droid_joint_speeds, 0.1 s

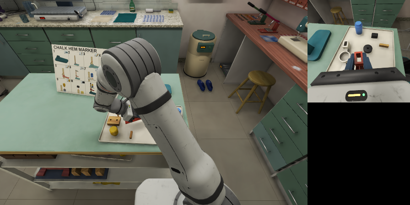R joints -46 37 108 -45 73 -30, 466 200 77, 21 -75 -63, -97 -26 -2, 23. Torso joints 516. Base. Camera 3 150 667, 68 0 -73, 0 -100 0

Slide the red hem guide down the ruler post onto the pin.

[0.14, -0.17, -0.17, 0.27, 0.09, 0.27, 1.00, 0.000, 0.000, 0.000, 0.00]
